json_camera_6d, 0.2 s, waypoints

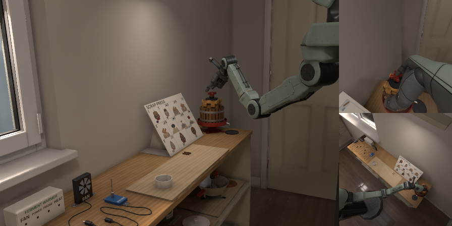R 255 -154 2060, -52 73 45, 45 -22 86, 54, tips 20 6 149, 19 106 150, 7 53 89, -13 48 80. Camera 1408, -4 -97 -22
{"arm": {"position": [0.255, -0.154, 2.060], "rotation": [-0.725, -0.653, 0.218, 0.455, -0.217, 0.864], "gripper": 0.054, "thumb": [0.020, 0.006, 0.149], "index": [0.019, 0.106, 0.150], "middle": [0.007, 0.053, 0.089], "ring": [-0.013, 0.048, 0.080]}}

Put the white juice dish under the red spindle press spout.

{"arm": {"position": [0.240, -0.131, 2.014], "rotation": [-0.735, -0.648, 0.200, 0.431, -0.218, 0.875], "gripper": 0.060, "thumb": [0.019, 0.002, 0.149], "index": [0.020, 0.110, 0.150], "middle": [0.007, 0.053, 0.089], "ring": [-0.013, 0.048, 0.080]}}
